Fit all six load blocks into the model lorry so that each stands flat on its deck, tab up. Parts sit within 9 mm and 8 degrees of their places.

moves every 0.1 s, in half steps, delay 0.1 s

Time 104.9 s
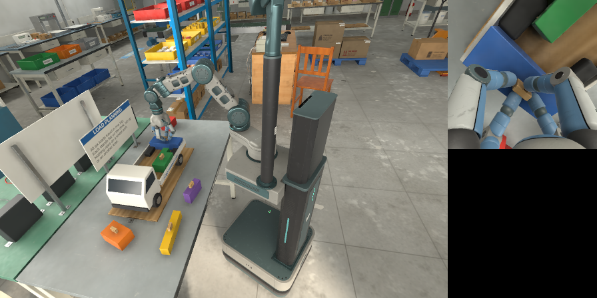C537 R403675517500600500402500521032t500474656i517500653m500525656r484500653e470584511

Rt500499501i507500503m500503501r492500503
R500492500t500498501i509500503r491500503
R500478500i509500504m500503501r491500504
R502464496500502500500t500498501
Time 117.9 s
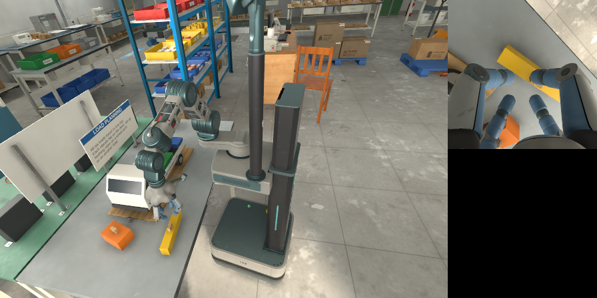C537 R430682392500600499478499402039t500471657i530500657m500529657r471500657e450585454

B528501541
B519501528
R501500502 B509500513
R499500503
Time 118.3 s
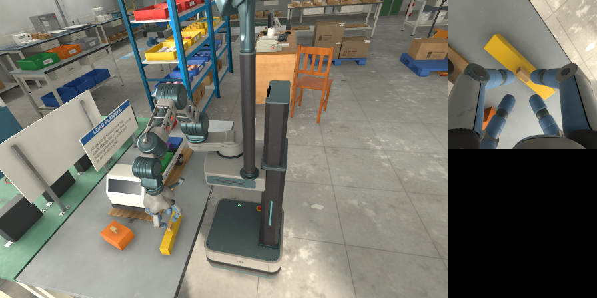C537 R430682386500600499487500401039t500471657i530500657m500529657r471500657e444585450

hold
hold
hold
hold
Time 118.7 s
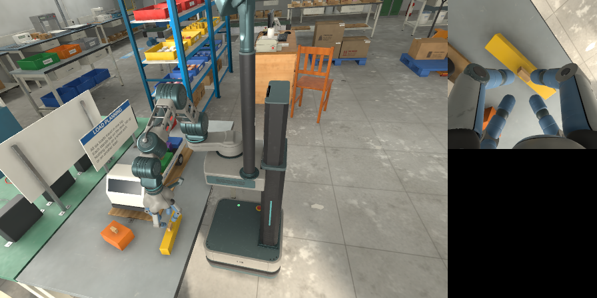C537 R429682387500600499487499401039t500471657i530500657m500529657r471500657e444585451

R503510498
R507520496501498502500
R505528497
R503526498
R500516500
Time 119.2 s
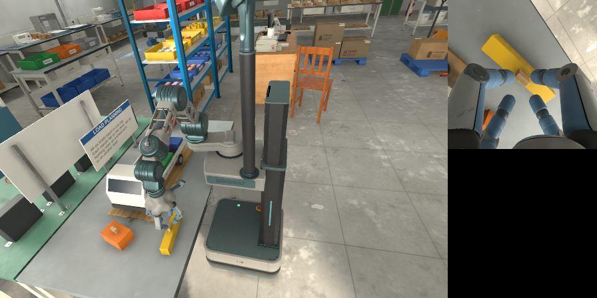C537 R430686386500600500488500401039t500471657i530500657m500529657r471500657e445587448

hold
hold
hold
hold
R499508503501500497500
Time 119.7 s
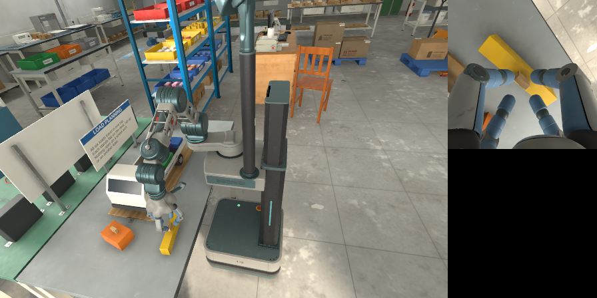C537 R430687386499600500488500401039t500471657i530500657m500529657r471500657e445587448

R499518503
R498526501
R500528500t500505500i495500500m500496500r505500500
R500524500
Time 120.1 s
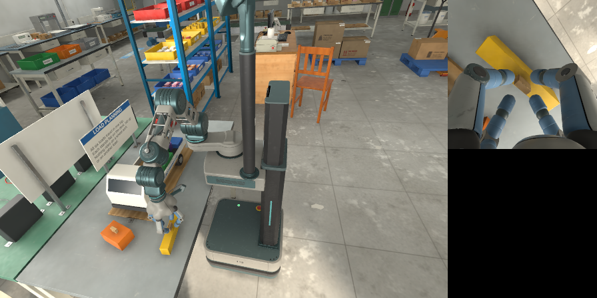C537 R430692386501600500488500401037t500472658i529500657m500528657r471500657e444589446

R500516500t500505500i495500500r505500500
R500508500t500504500i495500500m500496500r505500500
Rt500503500i496500500m500496500r504500500
Rt500501500i499500500m500501500r501500500
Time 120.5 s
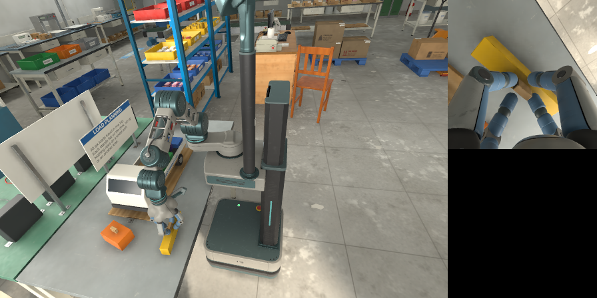C537 R430694386501600500488500401028t500477658i523500657m500524657r477500658e443590445

Rt500507496i490500495m500491495r510500495
Rt500515492i479500488m500478488r521500488
Rt500522487i469500480m500467480r531500480
Ri477500484r523500484
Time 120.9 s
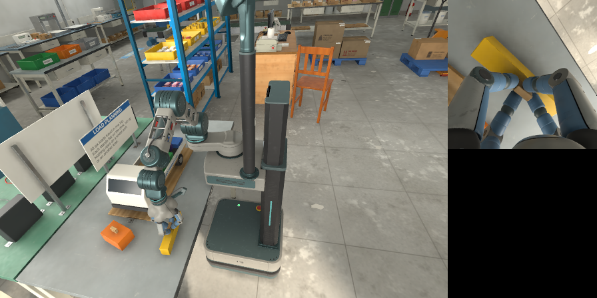C537 R430695386501600500488500401023t500480656i513500653m500523656r487500653e443590445

Ri479500486m500468480r521500486
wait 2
R500480500
R498458501
R498428504
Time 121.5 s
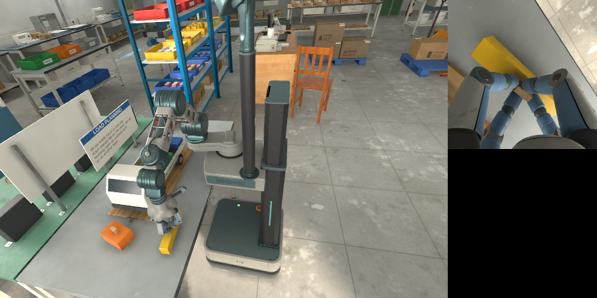C537 R430691386501600500488500401023t500480656i513500653m500523656r487500653e444588447

R497404506
R493384511
R487374522
R478372534
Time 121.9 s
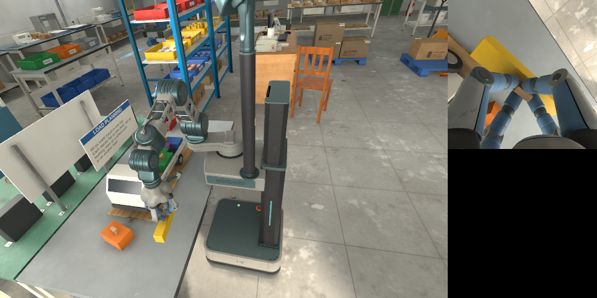C537 R428668389501600500488500401023t500480656i513500653m500523656r487500653e445581456

R472376547
R461386560501502502500
R452400575
R444418589502504499500
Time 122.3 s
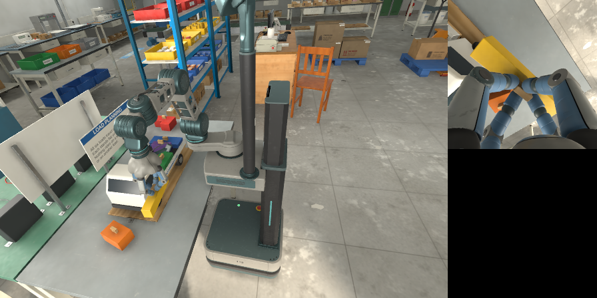C537 R421644401500600499487499401023t500480656i513500653m500523656r488500653e446576469

R436434600502504499500
R430454609502504499500
R428470614
R427486615502504499500
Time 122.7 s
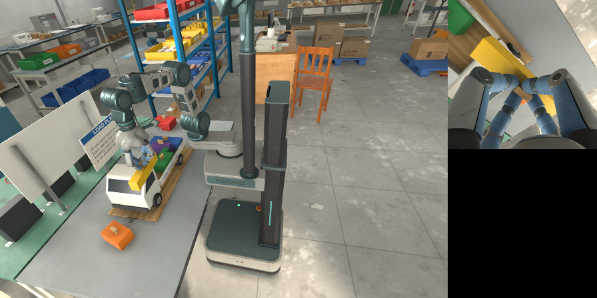C537 R407634423500600500485500401023t500480656i513500653m500523656r488500653e446574483

R428494614501504502500
R428502614501504502500
R428506614501504502500
R427514613502504499500t500519489i480501486m500467479r521501486
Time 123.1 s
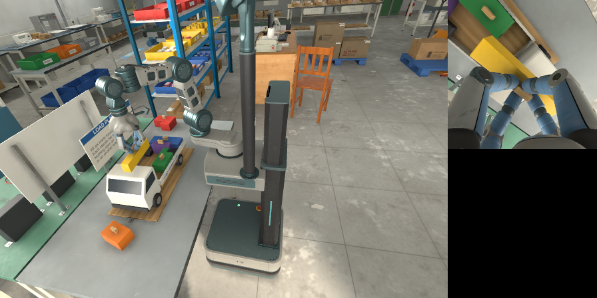C537 R391634447500600500482500402023t500480656i513500653m500523656r488500653e446574494

R428524610500504500500i480501486r521501486
R434540604501504502500i480501486r521501486
R443556592i480501486r521501486
R462576562t500519490i480501487r521501486
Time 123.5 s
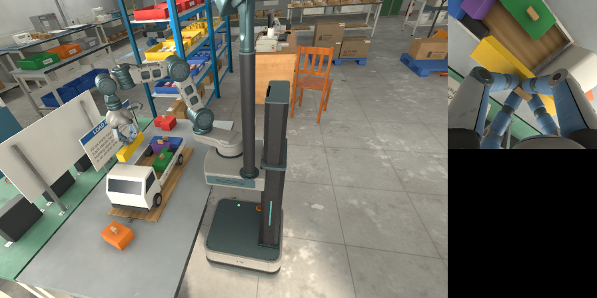C537 R377642468501600500480500402023t500480656i513500652m500522656r488500653e442575500

R479590531i480501487r521501486
R492592510i480501487r521501486
R500584500i480501487r521501487e483516503
R502562499i480501487r521501487e488512503
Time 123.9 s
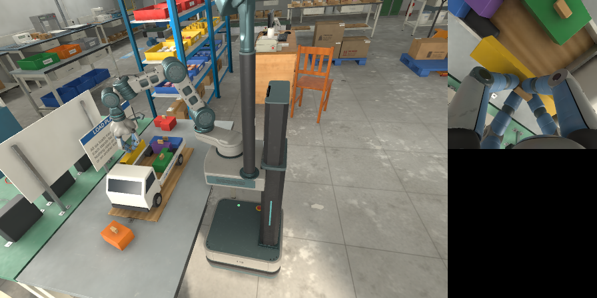C537 R375661473501600500480501402023t500480656i513500653m500522656r488500653e438578501

R502538499i480501487r521501487
R501518497i480502487r521502486
R501506497i480502487r521502486
Ri480502487r521502486
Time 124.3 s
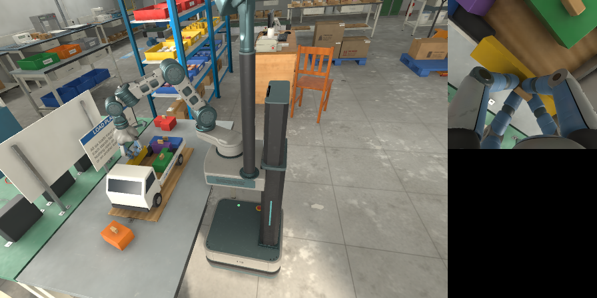C537 R375666473500600500480500402023t500480656i513500653m500522656r488500653e437578501

Ri480502487r521502486
Ri480502487r521502486
R500500500497502499500i480502487r521502486
R502504499496502500500i480502487r521502486
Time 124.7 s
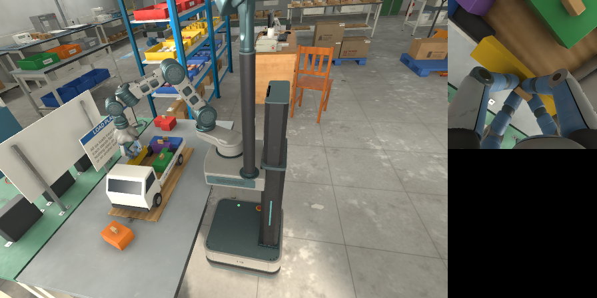C537 R375666472500600500479500402023t500480656i513500653m500522656r488500653e437578501

R502510499i480502487r521502486
R502514499i480502487r521502486
R500520500i480502487r521502486
R501524502i480502487r521502486
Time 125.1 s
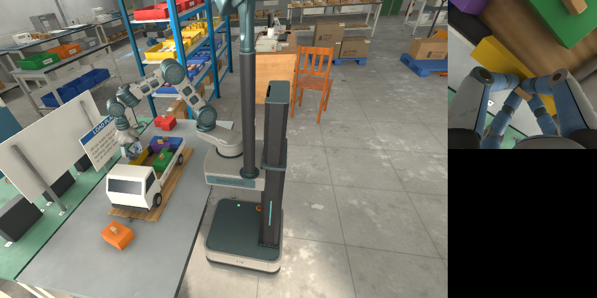C537 R375669472500600498479498402023t500480656i513500653m500522656r488500653e437579501

R500526500i480502487r521502486
R500528500i480502487r521502486
R500524500i480502487m500467478r521502486
R501516502i480502487r521502486
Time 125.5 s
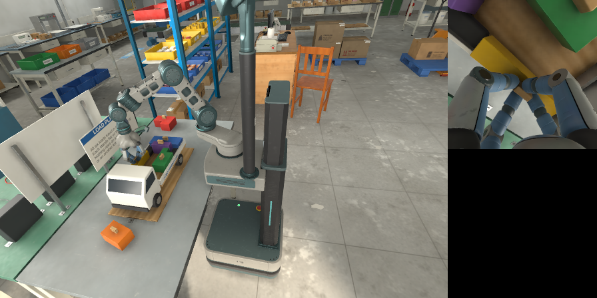C537 R375675472500600498479498402023t500480656i513500653m500522656r488500653e435580501

R500508500i480502487r521502486
Ri480502487r521502486
Ri480502487r521502486
Ri480502487r521502486
Ri480502487r521502486
Rt500514493i485502491m500474485r516502490
Rt500505498i495501497m500491496r506501497
R500498500t500499500i501500500m500501500r499500500
Rt500497500i503500500m500503500r497500500
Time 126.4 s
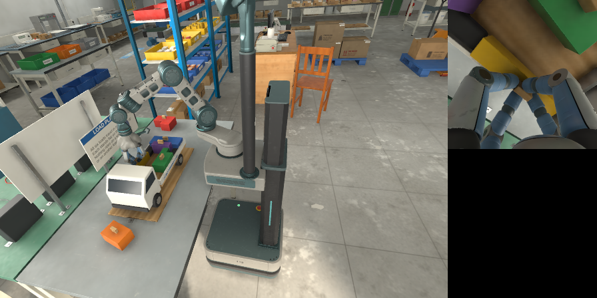C537 R375676472500600498479498402026t500479656i514500653m500524656r487500653e435580501

Rt500495500i505500500m500505500r495500500
hold
Ri505500501m500502500r494500501
Rt500498501i508500503r492500503
